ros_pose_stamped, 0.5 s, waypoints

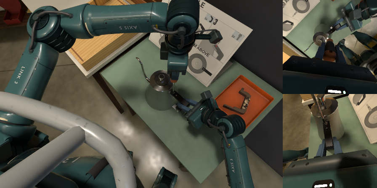R 438 -82 122, 30 73 -61, 92 -38 0, 22. L 455 -28 313, 0 0 -100, -95 -30 0, 31. Base. Camera 181 -96 782, 32 26 -91, 42 -90 -11
right_pose: {position: {x: 0.4377, y: -0.0817, z: 0.1221}, orientation: {x: -0.746, y: -0.498, z: -0.368, w: 0.247}}
right_gripper: {position: 0.0215}
left_pose: {position: {x: 0.4545, y: -0.0277, z: 0.3129}, orientation: {x: 0.806, y: -0.592, z: -0.001, w: 0.002}}
left_gripper: {position: 0.0313}
base: {forward: 0.0000, left: 0.0000, turn_left: 0.000}

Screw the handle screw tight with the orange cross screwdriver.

right_pose: {position: {x: 0.4376, y: -0.0818, z: 0.1222}, orientation: {x: -0.746, y: -0.498, z: -0.368, w: 0.246}}
right_gripper: {position: 0.0001}
left_pose: {position: {x: 0.4520, y: -0.0320, z: 0.3137}, orientation: {x: 0.999, y: -0.039, z: -0.002, w: -0.001}}
left_gripper: {position: 0.0011}
base: {forward: -0.0001, left: 0.0001, turn_left: 0.000}
